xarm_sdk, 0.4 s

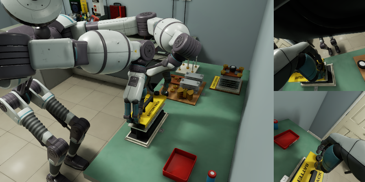R 724 -109 138, 1 0 -100, 4 -100 0, 32, tips 21 32 153, 34 84 155, 9 84 154. L 732 82 138, 1 -2 -100, 95 31 0, 31, tips 22 -32 153, 33 -84 154, 9 -84 154. Base. Camera 1040 -680 674, -40 74 -54, 89 45 -5
right.set_servo_cartesian([724.4, -109.4, 138.0, -179.8, -0.6, 2.4])
right.set_gripper_position(225)
right.move_thumb(21.1, 31.9, 153.1)
right.move_index(34.0, 84.0, 154.7)
right.move_middle(9.5, 83.7, 154.3)
left.set_servo_cartesian([731.9, 82.0, 138.2, 179.7, 1.2, 108.1])
left.set_gripper_position(222)
left.move_thumb(21.6, -32.2, 152.9)
left.move_index(33.3, -83.8, 154.2)
left.move_middle(9.1, -83.7, 154.3)
base.move(0.0, 0.0, 0.0)

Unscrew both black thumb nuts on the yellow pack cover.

right.set_servo_cartesian([725.2, -109.7, 137.2, -179.9, 0.1, -19.4])
right.set_gripper_position(128)
right.move_thumb(21.2, 38.6, 153.1)
right.move_index(34.0, 75.0, 154.7)
right.move_middle(9.4, 75.7, 154.3)
left.set_servo_cartesian([731.4, 80.1, 136.9, 179.8, 0.1, 86.5])
left.set_gripper_position(133)
left.move_thumb(21.6, -38.3, 152.9)
left.move_index(33.3, -76.8, 154.2)
left.move_middle(9.1, -76.1, 154.4)
base.move(0.0, 0.1, 0.0)
